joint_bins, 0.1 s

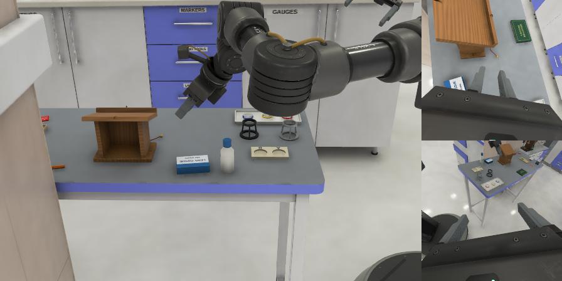R joints 74 46 -43 125 -67 18 -114, 451 -103 233, 6 85 -53, 92 17 36, 110. L joints 96 82 -87 118 -73 -26 -34, 509 549 108, 60 20 -77, 40 -91 8, 30. Torso joints 610. Camera -315 1193 580, 66 -58 -47, -67 -74 -2

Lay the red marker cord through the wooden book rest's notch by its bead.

127 128 128 128 128 128 128 255 131 112 115 112 127 127 139 69 129
